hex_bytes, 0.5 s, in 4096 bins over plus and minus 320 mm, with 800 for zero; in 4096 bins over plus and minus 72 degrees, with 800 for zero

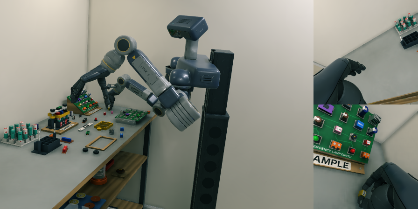R -264 630 2161, 1 100 0, -74 0 67, 5, tips 15 32 124, 16 61 125, 6 44 74, -10 40 66, -22 39 59. L -207 320 1172, 0 100 0, 100 0 -5, 96, tips 15 12 123, 21 -106 124, 4 -106 125, -13 -107 122, -28 -104 102. Base. Camera 650, 2 26 97, 100 -9 0

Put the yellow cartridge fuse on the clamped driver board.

80A7DB79F7FB7FF7B2FFF8068337F280A7C87EE8018017F28008007EF7FE8017F3800800800800800800000800800800800800800800800800800800800800800800800800800
